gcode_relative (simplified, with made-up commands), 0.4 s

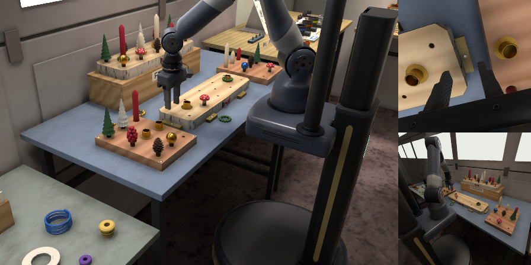R 404 254 96, 0 0 -100, 1 100 0, 41. Base. Camera -281 1282 680, 42 -76 -49, -86 -50 4

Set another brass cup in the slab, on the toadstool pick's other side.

G91 G1 X1.7 Y94.0 Z-7.4
